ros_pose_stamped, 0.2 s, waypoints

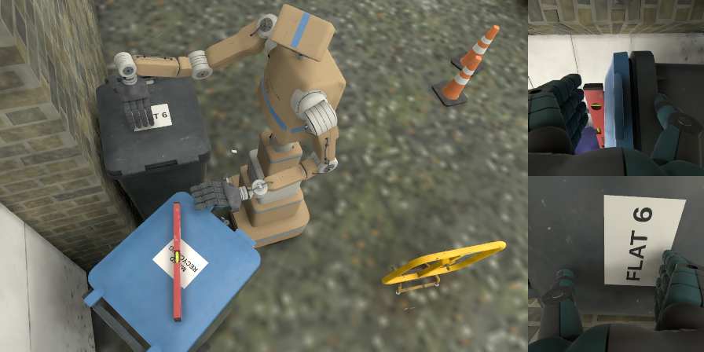R 662 -241 1107, 0 0 -100, 0 100 0, 156, tips 0 -96 181, 43 93 184, 14 93 184, -14 93 184, -43 93 184. L 508 285 1038, 100 0 -3, -3 1 -100, 127, tips 0 82 180, 43 -72 184, 14 -72 184, -14 -72 184, -43 -72 184. Camera 608 943 2499, -25 -43 -87, -94 32 11
right_pose: {position: {x: 0.6624, y: -0.2413, z: 1.1072}, orientation: {x: 0.000, y: -1.000, z: 0.002, w: 0.002}}
right_gripper: {position: 0.1564}
right_thumb: {thumb_x: 0.0000, thumb_y: -0.0958, thumb_z: 0.1806}
right_index: {index_x: 0.0427, index_y: 0.0929, index_z: 0.1837}
right_middle: {middle_x: 0.0142, middle_y: 0.0929, middle_z: 0.1837}
right_ring: {ring_x: -0.0142, ring_y: 0.0929, ring_z: 0.1837}
right_little: {little_x: -0.0427, little_y: 0.0929, little_z: 0.1837}
left_pose: {position: {x: 0.5076, y: 0.2852, z: 1.0381}, orientation: {x: -0.506, y: 0.510, z: -0.491, w: 0.492}}
left_gripper: {position: 0.1273}
left_thumb: {thumb_x: 0.0000, thumb_y: 0.0816, thumb_z: 0.1800}
left_index: {index_x: 0.0427, index_y: -0.0715, index_z: 0.1836}
left_middle: {middle_x: 0.0142, middle_y: -0.0715, middle_z: 0.1836}
left_ring: {ring_x: -0.0142, ring_y: -0.0715, ring_z: 0.1836}
left_little: {little_x: -0.0427, little_y: -0.0715, little_z: 0.1836}

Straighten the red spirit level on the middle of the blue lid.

right_pose: {position: {x: 0.6617, y: -0.2416, z: 1.1075}, orientation: {x: 0.000, y: -1.000, z: 0.002, w: 0.001}}
left_pose: {position: {x: 0.4987, y: 0.2842, z: 1.0306}, orientation: {x: -0.505, y: 0.514, z: -0.492, w: 0.489}}
left_gripper: {position: 0.1090}
left_thumb: {thumb_x: 0.0000, thumb_y: 0.0447, thumb_z: 0.1834}
left_index: {index_x: 0.0427, index_y: -0.0720, index_z: 0.1836}
left_middle: {middle_x: 0.0142, middle_y: -0.0720, middle_z: 0.1836}
left_ring: {ring_x: -0.0142, ring_y: -0.0720, ring_z: 0.1836}
left_little: {little_x: -0.0427, little_y: -0.0720, little_z: 0.1836}
